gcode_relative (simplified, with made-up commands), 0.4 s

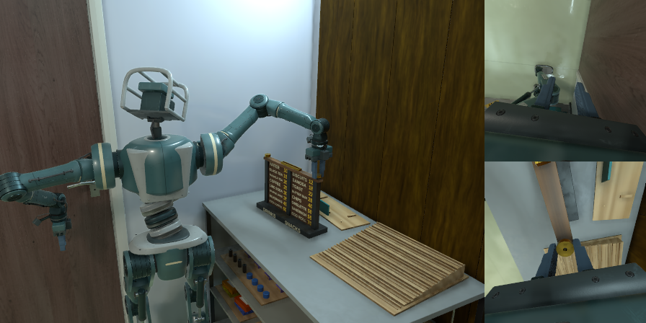R -112 -638 281, 0 0 -100, 23 -97 0, 29. L 168 412 6, 1 1 -100, 100 -1 1, 36. Base. Camera -1613 217 918, 90 -31 -32, -33 -94 -1

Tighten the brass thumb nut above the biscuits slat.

T1 G91 G1 X-0.2 Y0.1 Z-1.0 A-0.1 B0.0 C-42.5 S16.1
